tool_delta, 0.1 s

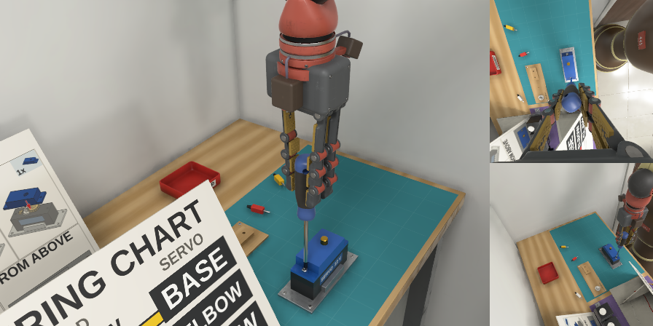R 62 391 544, 1 100 0, 71 -1 -70, 32. Camera 613, -3 55 84, 100 5 0

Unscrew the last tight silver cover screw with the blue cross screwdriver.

R500499500500500558491
